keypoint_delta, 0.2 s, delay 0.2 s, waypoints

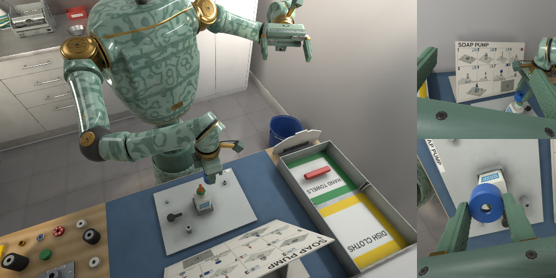R -17 605 358, 1 100 -1, 31 -1 -95, 39. L 212 336 581, -9 15 -98, -100 -4 9, 110. Base. Camera 1670, -3 77 64, 100 3 0

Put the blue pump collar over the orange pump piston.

R468504481500500496500500508 L499500500500499500500500500 B500500500
